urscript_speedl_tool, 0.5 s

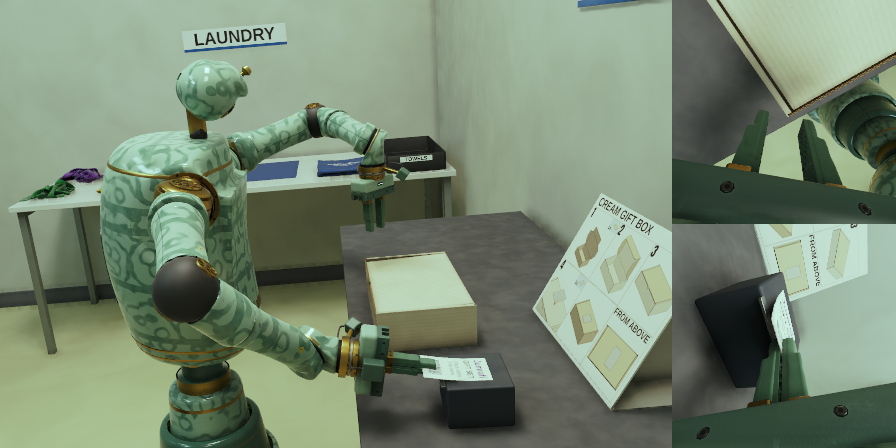R 113 552 1009, 98 18 -4, 18 -98 -2, 0. L 61 457 1573, -1 100 0, -70 -1 -72, 30. Base. Camera 638, -2 27 96, 100 8 0

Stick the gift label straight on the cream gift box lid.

speedl(in_tool([0.000, 0.002, 0.001, 0.01, 0.00, 0.01]), a=5) # right
rq_move(255) # right
speedl(in_tool([0.000, 0.000, 0.000, 0.00, 0.00, 0.00]), a=5) # left
rq_move(185) # left
set_base([0.000, 0.000, 0.000])
